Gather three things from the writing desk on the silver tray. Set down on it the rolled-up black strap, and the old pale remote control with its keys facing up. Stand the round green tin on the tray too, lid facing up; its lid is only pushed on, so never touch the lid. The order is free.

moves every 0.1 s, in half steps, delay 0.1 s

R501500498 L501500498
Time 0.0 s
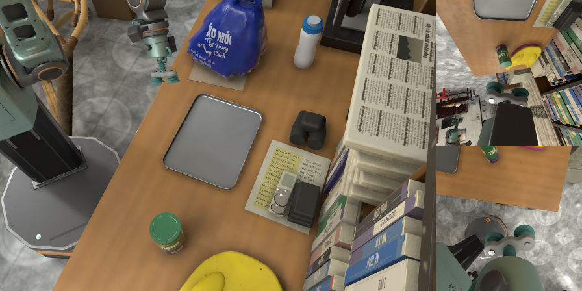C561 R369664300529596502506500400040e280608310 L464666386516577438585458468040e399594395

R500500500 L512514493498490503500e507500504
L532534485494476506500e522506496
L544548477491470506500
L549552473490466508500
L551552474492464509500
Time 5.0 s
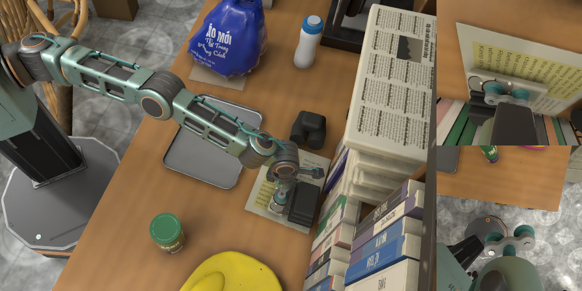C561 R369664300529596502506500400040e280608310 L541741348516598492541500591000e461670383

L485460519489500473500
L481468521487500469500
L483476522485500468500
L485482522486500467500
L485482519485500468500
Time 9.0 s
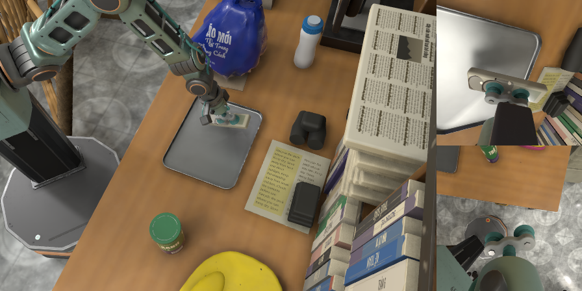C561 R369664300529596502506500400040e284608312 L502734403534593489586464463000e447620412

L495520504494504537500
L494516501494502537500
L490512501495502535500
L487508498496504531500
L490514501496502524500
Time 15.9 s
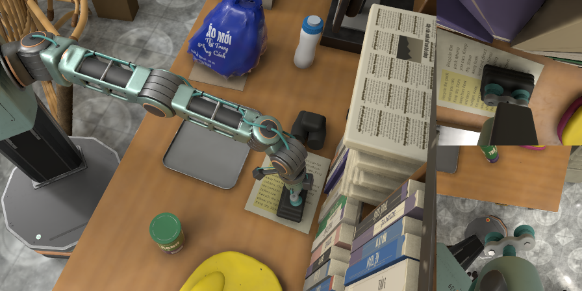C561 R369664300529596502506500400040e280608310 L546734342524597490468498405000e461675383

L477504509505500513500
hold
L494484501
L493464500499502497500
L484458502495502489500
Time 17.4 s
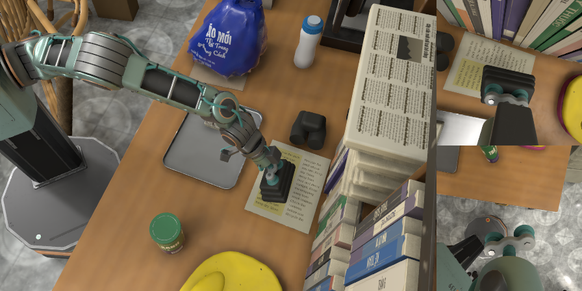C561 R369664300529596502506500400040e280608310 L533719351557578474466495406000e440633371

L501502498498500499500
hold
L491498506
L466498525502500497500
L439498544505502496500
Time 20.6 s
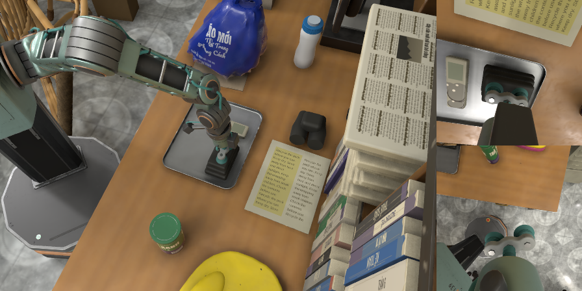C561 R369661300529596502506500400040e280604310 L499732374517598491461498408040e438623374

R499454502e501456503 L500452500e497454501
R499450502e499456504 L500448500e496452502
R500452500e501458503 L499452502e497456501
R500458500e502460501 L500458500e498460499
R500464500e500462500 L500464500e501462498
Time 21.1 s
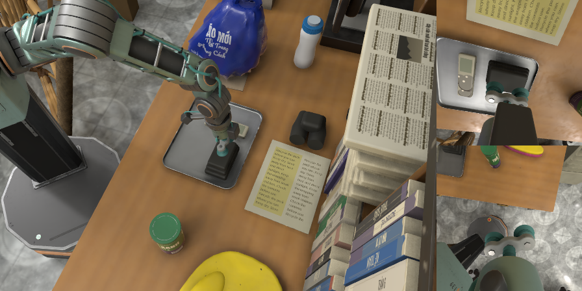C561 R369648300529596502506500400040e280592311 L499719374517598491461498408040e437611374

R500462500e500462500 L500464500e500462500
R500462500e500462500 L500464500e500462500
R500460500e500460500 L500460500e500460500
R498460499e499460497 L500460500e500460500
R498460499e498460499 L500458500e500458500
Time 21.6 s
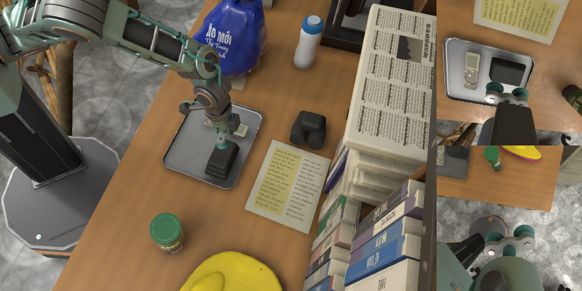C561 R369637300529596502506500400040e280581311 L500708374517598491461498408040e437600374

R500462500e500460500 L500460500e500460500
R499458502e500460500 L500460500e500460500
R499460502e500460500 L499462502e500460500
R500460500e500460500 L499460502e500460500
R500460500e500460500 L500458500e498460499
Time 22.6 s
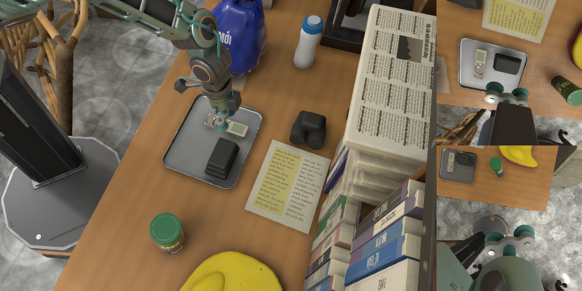C561 R369615300529596502506500400040e280559311 L499686374517598491461498408040e437578374

R498460499e498460499 L500460500e500460500
R498462499e499462497 L500462500e501462498
R499468502e499464494 L500468500e504464498
R500478500e499470494 L500478500e506472499
R500488500e499482497 L500488500e503484499
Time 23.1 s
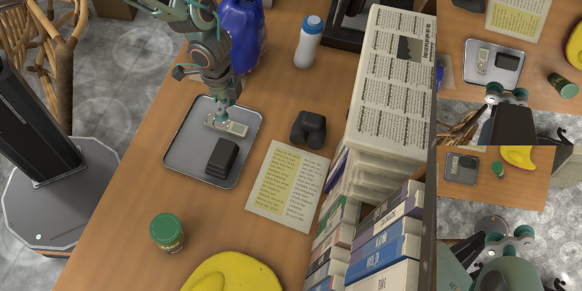C561 R369605300529596502506500400040e280549310 L499676374517598491461498408040e438568374

L500494500
R500498500
hold
hold
hold
L483522486487496505500
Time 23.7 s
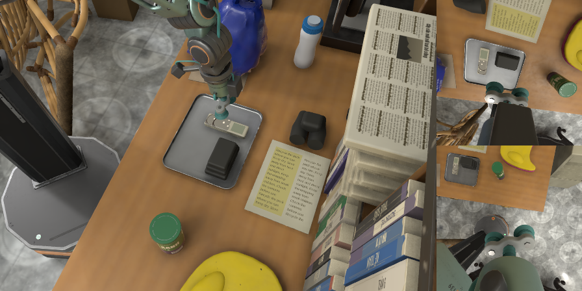C561 R369604300529596502506500400040e280548310 L499675374517598491461498408040e438567374

L464548471471494512500
L459558465465494513500
L460558466464494514500
L459558465466494515500
L456558465464494514500
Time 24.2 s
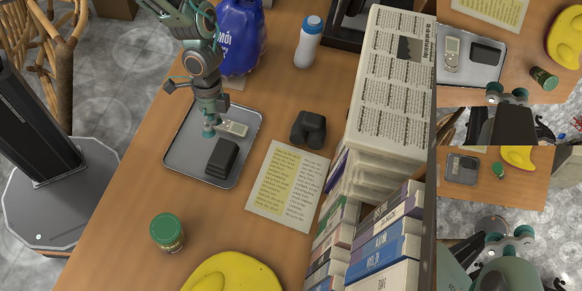C561 R369604300529596502506500400040e280548310 L489691365506593463468466411040e449575384

L456558465464494514500
L457556464464494514500
L459556465464494514500
L459558465464494514500
L457558467464494514500
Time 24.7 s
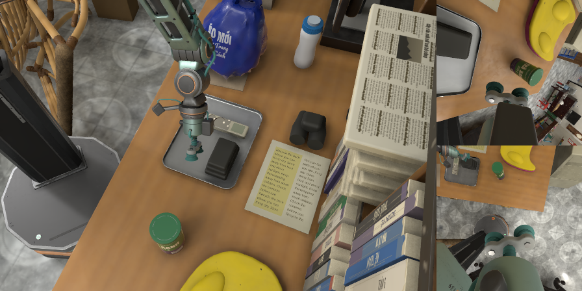C561 R369604300529596502506500400040e280548310 L477707355498575434480435427040e463595397

L459556468464494514500
L460556466464494514500
L460558466465494513500
L461556469465494513500
L465550474468494512500
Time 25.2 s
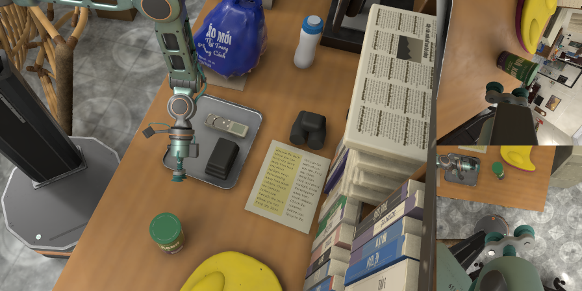C561 R369604300529596502506500400040e280548310 L466723346494549413493413452040e467626404

L478532485480496508500
L491512496493500503500
hold
hold
hold
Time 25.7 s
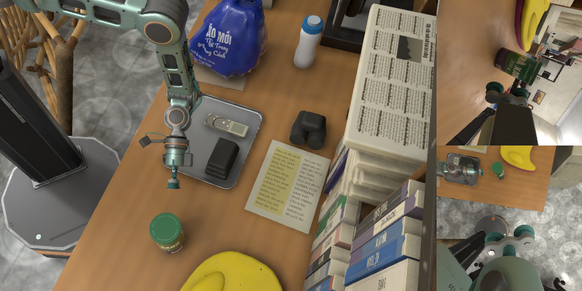C561 R369604300529596502506500400040e280548310 L463727344493541409497409459040e466636404

hold
L498500499
hold
L498500499
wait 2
L499508480490500501460
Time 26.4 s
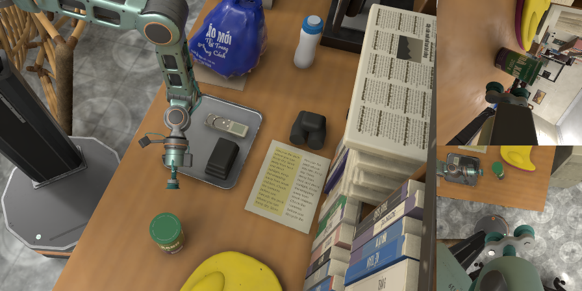C561 R369604300529596502506500400040e280548310 L463727344493541409497409459040e466636404

L498516460479500503500
L497524450472500503500e471588493
L498526446470500502500e464600503
L497524447470498502500e457596503
L498520453476498500500e455586499
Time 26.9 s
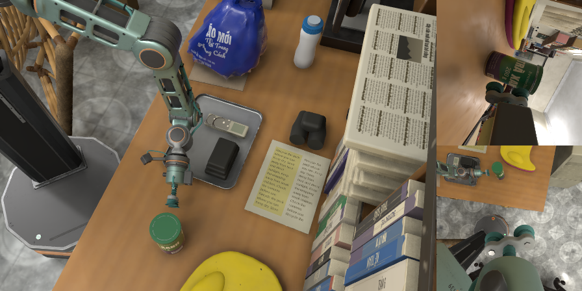C561 R369604300529596502506500400040e280548310 L462733330492517402499401483000e457658402

L498512463486498500500e469554496
L496504471e484524494
L497502476e493508493
L499500480500500500500
L499502487
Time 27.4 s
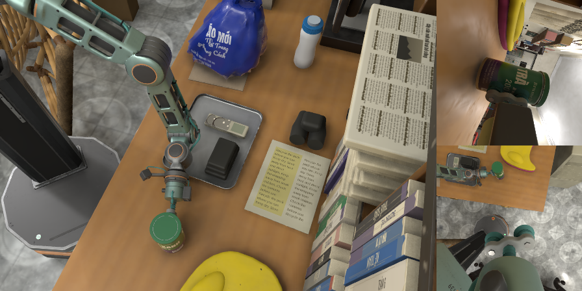C561 R369604300529596502506500400040e280548310 L461735322493511401499401489000e452666401

hold
L500498500
hold
hold
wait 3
L499496502
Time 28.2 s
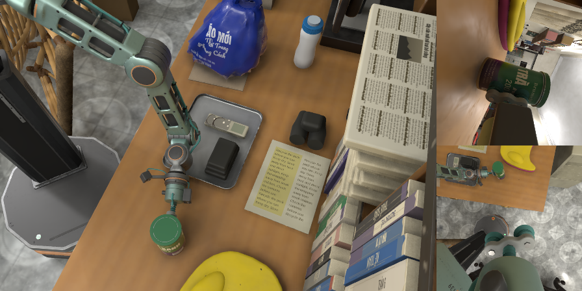C561 R369604300529596502506500400040e280548310 L462735321492511401499401489000e452666400

hold
hold
hold
L500484500
L499470504
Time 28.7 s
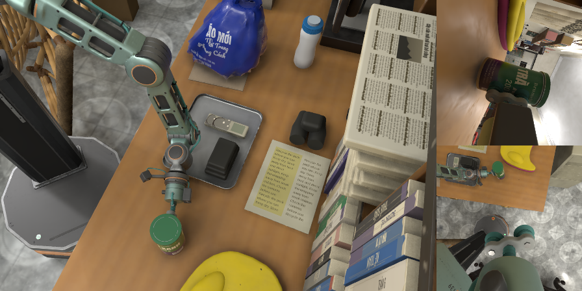C561 R369604300529596502506500400040e280548310 L462734322493511401499401489000e453665400

L501462520
L504462537e530460535
L505468542e525468546
L503476538e517478543
L502486523e509488526
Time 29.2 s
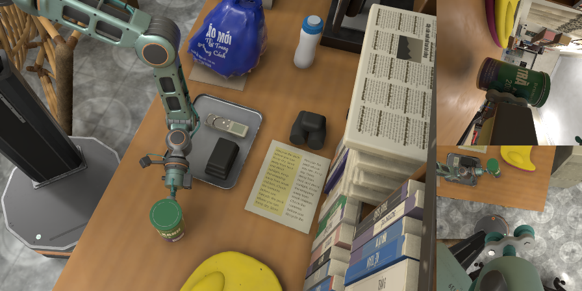C561 R369604300529596502506500400040e280548310 L463725330493511401499401489000e460655409

L500494507
hold
hold
L501498534500492500500e504498534
L504498573500484500500e505496568
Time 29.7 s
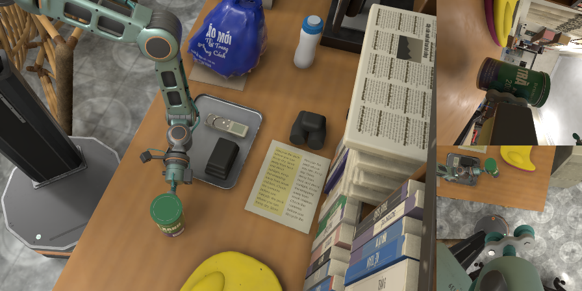C561 R369604299529596502506500400040e280548310 L463725334495511401500401489000e461654413

L505496593500480500500e502496583
L503494599498480499500e497496587
L503496599499480497500e491498585
L505498597501480498500e487498580
L507496597500478500500e485498569
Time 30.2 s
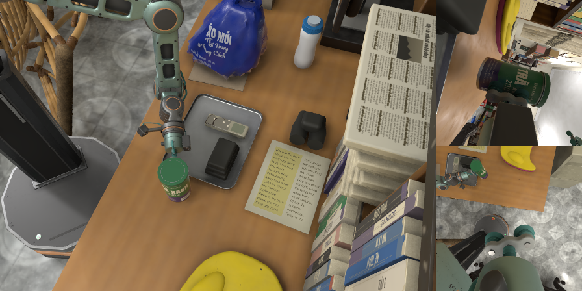C561 R369604300529596502506500400040e280548310 L464724361514511402501401489000e459653436

L506498598500478500500e484498564
L505500597500478500500e481502557
L505504593500480500500e478506555
L504522573500484500500e470520548
L501540549500490500500e466540533
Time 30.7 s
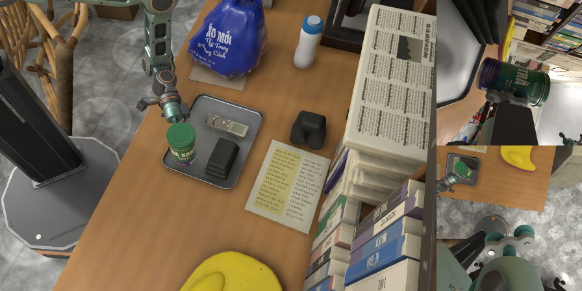C561 R369604300529596502506500400040e280548310 L466726386531511406504401490000e453655452

L500540524e472538517
L498530506e481528507
L498520499e488516504
L499516497501498498530e489514502
L498510499
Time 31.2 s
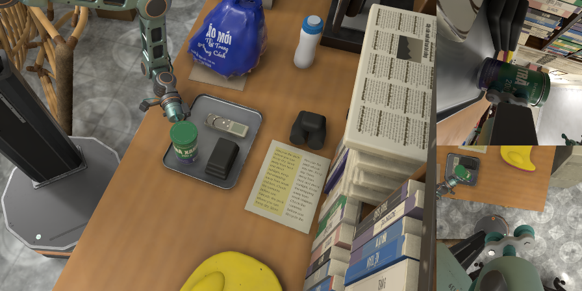C561 R369604300529596502506500400040e280548310 L466734389533510406504401490000e448662454

hold
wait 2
L500500500
hold
hold
L490496525502500501500e495492518
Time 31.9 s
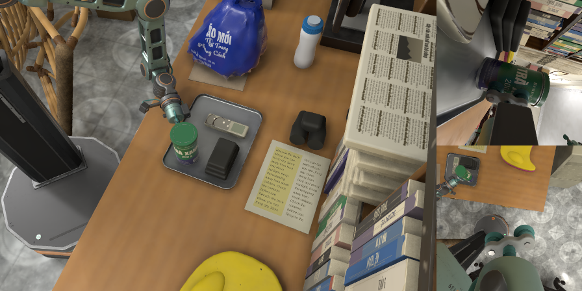C561 R369604300529596502506500400040e280548310 L466735389534510406503401490040e448663454

L482490548503500502500e494480534
L481476553514500504500e515446532
L483464547525500510500
L485458536531500511500
L488456528533502512500
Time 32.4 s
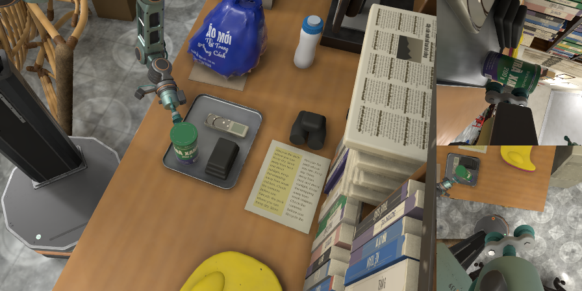C561 R369604300529596502506500400040e280548310 L462729401533525409509403477040e453645460

L489456527533502512500
L488458528533500512500
L489462527529500510500
L491468520525502510500
L495480511
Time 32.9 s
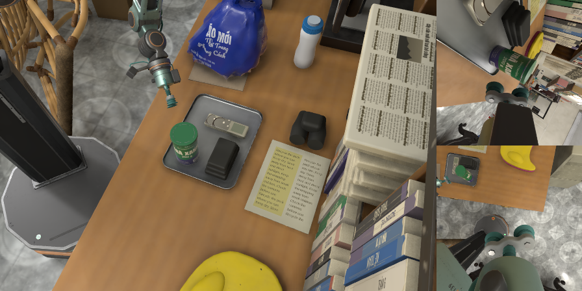C561 R369604300529596502506500400040e280548310 L459717408529554421518416449040e460618457

L498494503504500501500
L500500500
hold
hold
hold
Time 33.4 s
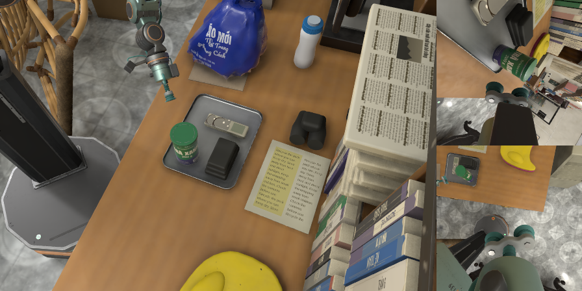C561 R369604300529596502506500400040e280548310 L459716409528558423519418446040e460616456

hold
L500500500
hold
hold
hold
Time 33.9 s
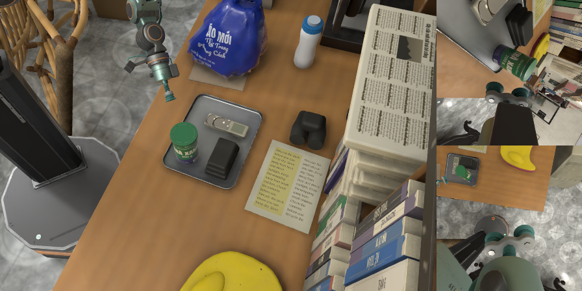C561 R369604300529596502506500400040e280548310 L459716409528557423519418446040e460616456

hold
hold
hold
